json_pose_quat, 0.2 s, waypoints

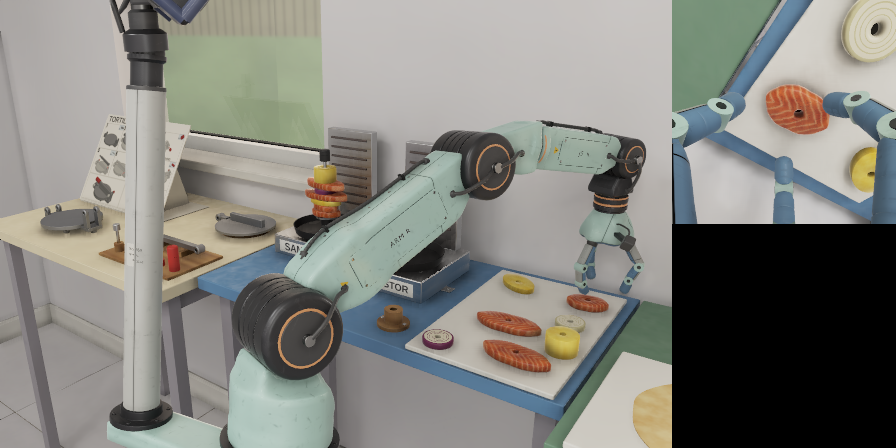R 550 -346 68, 1 0 -100, 4 100 0, 71, tips 0 -43 147, 38 22 146, -38 22 146. Base. Camera -677 -420 580, 84 45 -32, 46 -89 -2
{"arm": {"position": [0.550, -0.346, 0.068], "rotation": [0.004, 0.020, 1.000, 0.002], "gripper": 0.071, "thumb": [0.000, -0.043, 0.147], "index": [0.038, 0.022, 0.146], "middle": [-0.038, 0.022, 0.146]}, "base": [0.000, 0.000, 0.000]}

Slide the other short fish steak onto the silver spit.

{"arm": {"rotation": [0.005, 0.020, 1.000, 0.002], "thumb": [0.000, -0.044, 0.147], "index": [0.037, 0.021, 0.147]}}
